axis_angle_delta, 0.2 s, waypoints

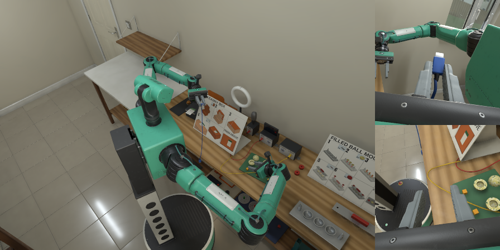R 488 -255 1042, -20 81 -56, 97 23 0, 39. L 356 80 1320, -20 -98 -1, -97 19 12, 16. Base. Camera -69 -954 2247, 21 69 -69, 91 -40 -12

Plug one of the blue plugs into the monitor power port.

right position: 0.0 0.0 0.0
left position: 3.5 -5.4 -2.2; rotation: 0.27 0.35 0.90 10.6; gripper: 0.0
base: 0.0 0.0 0.0
